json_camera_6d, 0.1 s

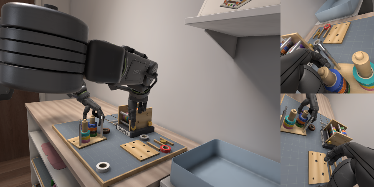R -26 90 622, -6 98 19, -7 -20 98, 53, tips 12 6 105, 20 72 105, 6 72 105, -8 34 55, -18 33 50. L -221 137 859, -6 100 2, -100 -6 0, 53, tips 12 -7 104, 20 -72 105, 6 -72 105, -8 -34 53, -18 -34 48. Base. Camera 401, 6 -98 -20
{"right": {"position": [-0.026, 0.090, 0.622], "rotation": [-0.996, -0.044, -0.077, -0.067, -0.197, 0.978], "gripper": 0.053, "thumb": [0.012, 0.006, 0.105], "index": [0.020, 0.072, 0.105], "middle": [0.006, 0.072, 0.105], "ring": [-0.008, 0.034, 0.055], "little": [-0.018, 0.033, 0.050]}, "left": {"position": [-0.221, 0.137, 0.859], "rotation": [0.001, 0.023, -1.000, -0.998, -0.063, -0.002], "gripper": 0.053, "thumb": [0.012, -0.007, 0.104], "index": [0.020, -0.072, 0.105], "middle": [0.006, -0.072, 0.105], "ring": [-0.008, -0.034, 0.053], "little": [-0.018, -0.034, 0.048]}, "base": [0.000, 0.000, 0.000]}

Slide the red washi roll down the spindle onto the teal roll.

{"right": {"position": [-0.009, 0.088, 0.636], "rotation": [-0.997, -0.080, 0.023, 0.038, -0.197, 0.980], "gripper": 0.053, "thumb": [0.013, 0.006, 0.105], "index": [0.020, 0.072, 0.105], "middle": [0.006, 0.072, 0.105], "ring": [-0.008, 0.034, 0.055], "little": [-0.018, 0.033, 0.050]}, "left": {"position": [-0.224, 0.107, 0.868], "rotation": [-0.018, 0.033, -0.999, -0.998, -0.060, 0.016], "gripper": 0.052, "thumb": [0.013, -0.006, 0.104], "index": [0.020, -0.072, 0.105], "middle": [0.006, -0.072, 0.105], "ring": [-0.008, -0.034, 0.055], "little": [-0.018, -0.034, 0.048]}, "base": [0.000, 0.000, 0.000]}
